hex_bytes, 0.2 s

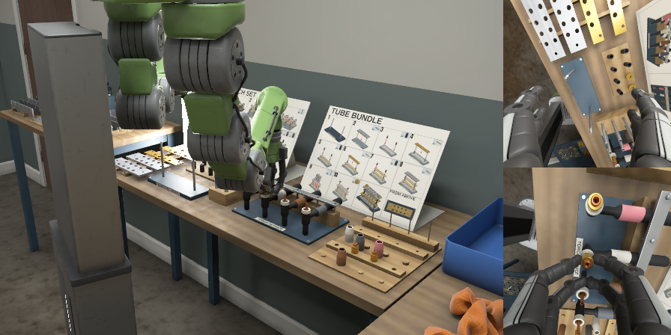R 50 576 1340, 0 100 0, 59 0 80, 13, tips 18 -14 146, 18 15 147, -18 5 144, -18 -8 144. L -258 460 1662, 0 100 0, 92 0 40, 126, tips 18 74 147, 18 -74 147, -18 -74 147, -18 74 147. Base. Camera 1529, 0 35 93, 100 0 0

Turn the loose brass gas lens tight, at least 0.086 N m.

7FD7F87FE7FE805867E497FC7BF80E80086F82280082F8098007D180A7FC8037FE800800800000800800800800800800800800800800800800800800800
